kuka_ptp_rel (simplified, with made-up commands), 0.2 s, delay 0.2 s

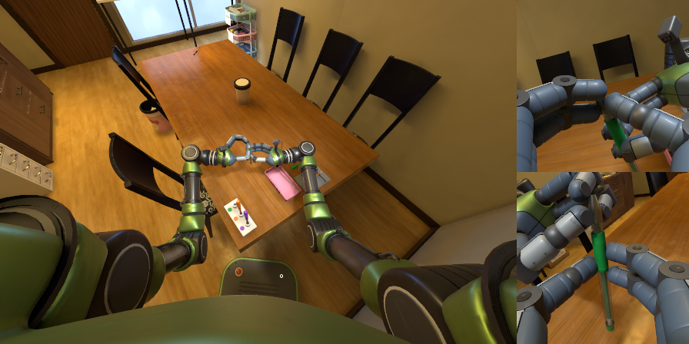R joints -8 21 77 93 -105 18, 589 83 153, 28 96 -9, 95 -29 -14, 5, tips 0 -12 145, 12 10 146, -12 10 146. L joints 11 9 98 87 -102 -5, 597 90 201, 61 -78 15, -71 -62 -34, 0, tips 0 10 130, 12 -6 129, -12 -9 131. Torso joints 519. Base. Camera 104 7 741, 54 5 -84, 9 -100 0

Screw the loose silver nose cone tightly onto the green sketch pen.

R: GRIP(0.0)
L: GRIP(0.2)
